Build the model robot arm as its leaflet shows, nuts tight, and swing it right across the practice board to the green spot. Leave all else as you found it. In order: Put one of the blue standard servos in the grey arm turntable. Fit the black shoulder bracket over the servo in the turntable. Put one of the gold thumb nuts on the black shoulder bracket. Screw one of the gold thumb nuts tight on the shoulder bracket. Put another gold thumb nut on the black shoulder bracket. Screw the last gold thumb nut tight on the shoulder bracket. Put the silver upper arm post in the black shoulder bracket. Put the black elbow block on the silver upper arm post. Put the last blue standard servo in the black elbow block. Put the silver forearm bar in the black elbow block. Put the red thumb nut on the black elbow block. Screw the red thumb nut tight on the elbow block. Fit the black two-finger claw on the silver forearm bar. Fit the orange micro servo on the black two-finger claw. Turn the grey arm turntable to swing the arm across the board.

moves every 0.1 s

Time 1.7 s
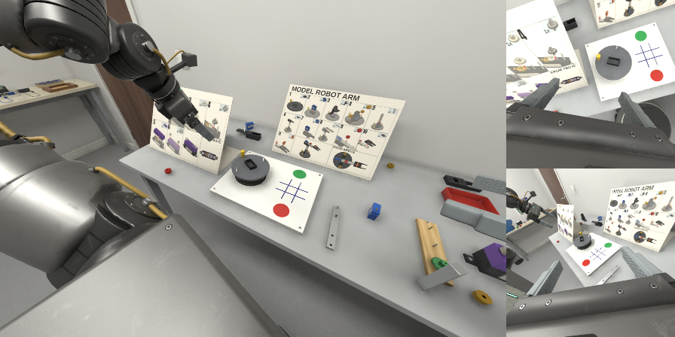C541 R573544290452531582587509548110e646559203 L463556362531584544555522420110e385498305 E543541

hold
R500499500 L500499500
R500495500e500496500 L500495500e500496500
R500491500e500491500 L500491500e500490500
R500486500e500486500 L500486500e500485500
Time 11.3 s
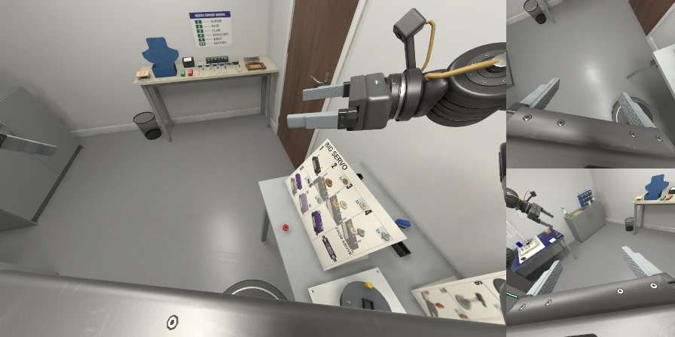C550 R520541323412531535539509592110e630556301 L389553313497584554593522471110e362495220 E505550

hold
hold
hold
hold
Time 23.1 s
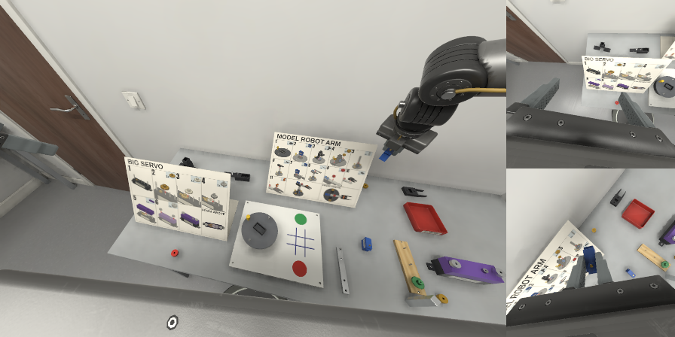C550 R611595350536588531565501424019e625509291 L389553313497584554593522471110e363494220 E505550

B500501467
R499499500 B501501476
L499500499 B501501484
R498499502 L498501500 B501501491
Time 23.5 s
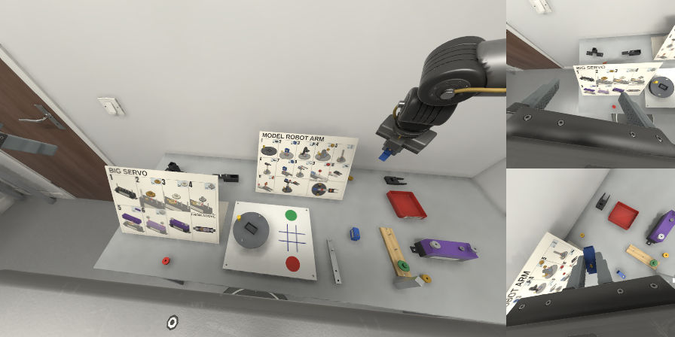C550 R611595350536588531565501424019e625509292 L389553313497584554593522471110e363494220 E505550

R498500501
L499500499
hold
hold
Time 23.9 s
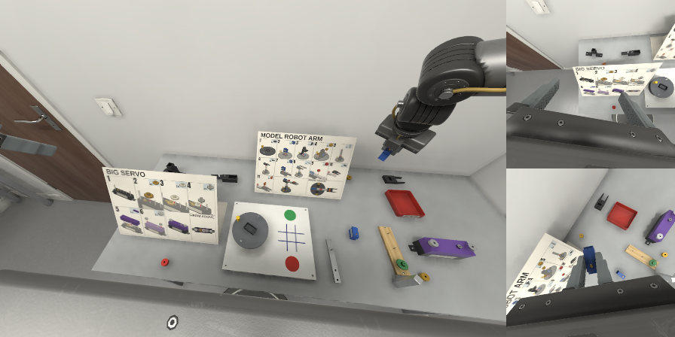C550 R610595351536588531565500424019e625509292 L389553313497584554593522471110e363495219 E505550

hold
hold
hold
R483505496500494500500 B500500500
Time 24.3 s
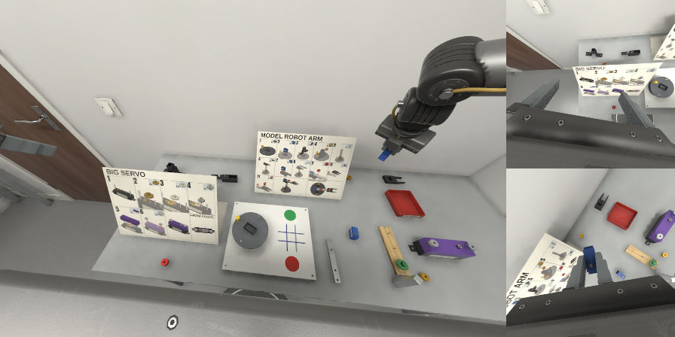C550 R610595350536588531565500424019e625509292 L389553313497584554593522471110e363495219 E505550

R467511493500488500500
R458514492501484500500
R457515493501483500500
R458516493500482500500e486503514
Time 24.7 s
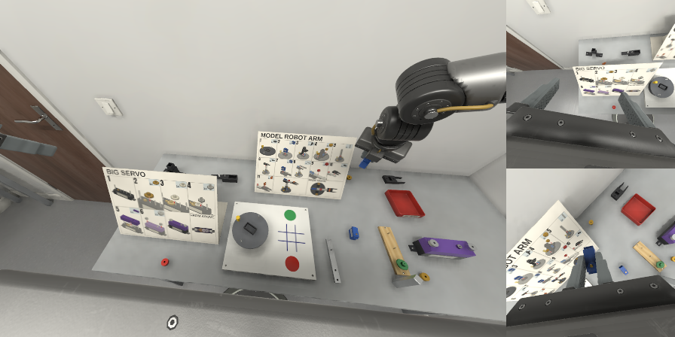C550 R593601347528588539581501441019e621510297 L389553313497584554593522471110e363495219 E505550

R460516493500481500500e485503514
R461516491500481500500
R462516491500482500500
R462516491500482500500
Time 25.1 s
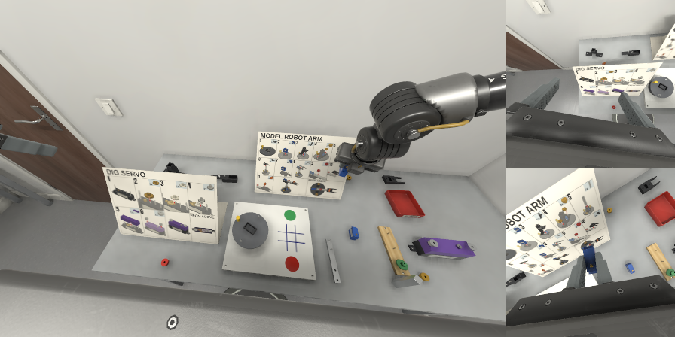C550 R576608344517588545594500465019e614513303 L389553313497584554593522471110e363495219 E505550

R462516490500481500500
R463517489500481500500
R464517489500482501500
R464517488500482501500e482514514
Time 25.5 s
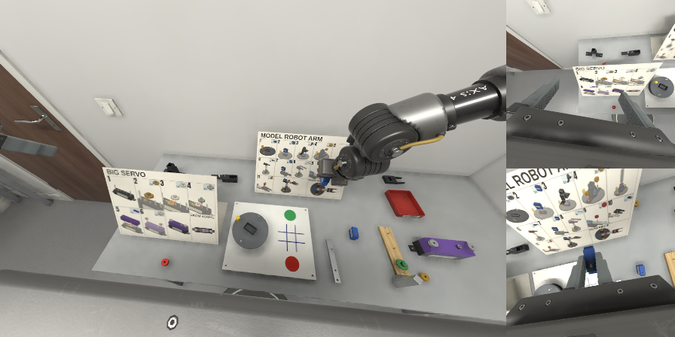C550 R561616339504588548600500491019e608518309 L389553313497584554593522471110e363495219 E505550

R464517487500482500500
R463518486500481500500
R463517486500482500500
R463518485500482500500
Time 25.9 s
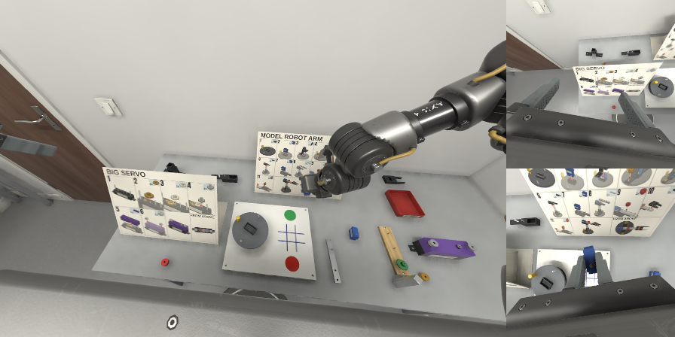C550 R547622334493587548599500515019e600525316 L389553313497584554593522471110e363495219 E505550

R462518484500481500500
R463518484500481500500e482521511
R462518484500482500500
R461518483500482500500
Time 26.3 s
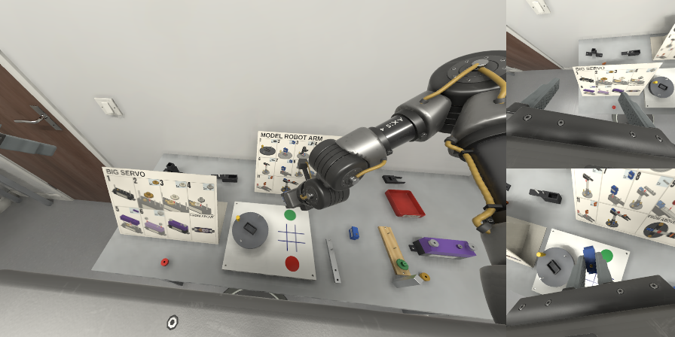C550 R529630326479588544590499544019e590534321 L389553313497584554593522471110e363495219 E505550

R461518482499482500500
R461519482499482500500
R460520482500481501500
R459520481500481501500
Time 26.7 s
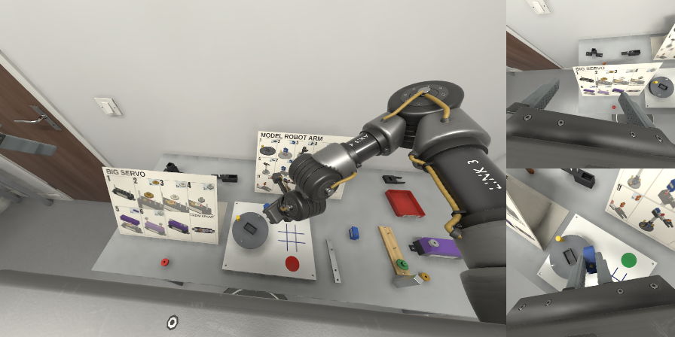C550 R514638319470588537577499564019e581546324 L389553313497584554593522471110e363495219 E505550

R460520481499482500500e478527504
R462520482499484500500e476524502
R468519485500487500500
R481518491500492500500
